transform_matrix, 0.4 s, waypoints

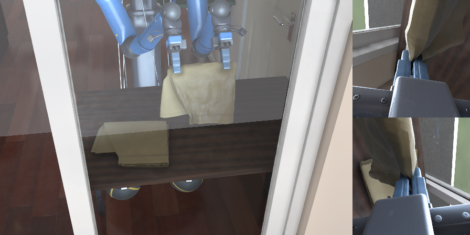R 550 57 290, 59 0 -81, 81 -1 59, 8. L 551 250 291, 59 0 -81, -81 0 -59, 8. Base. Camera 1903 -175 1037, -81 14 -58, 17 99 0
right matrix: 0.007 0.807 0.591 0.550 1.000 -0.007 -0.001 0.057 0.003 0.591 -0.807 0.290; gripper: 0.008
left matrix: -0.001 -0.806 0.592 0.551 -1.000 0.001 -0.001 0.250 0.000 -0.592 -0.806 0.291; gripper: 0.008
base: 0.000 0.000 0.000

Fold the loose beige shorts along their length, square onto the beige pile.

right matrix: 0.037 0.800 0.599 0.571 0.999 -0.029 -0.024 0.018 -0.002 0.600 -0.800 0.293; gripper: 0.004
left matrix: -0.033 -0.801 0.598 0.578 -0.999 0.027 -0.019 0.211 -0.001 -0.598 -0.801 0.293; gripper: 0.005
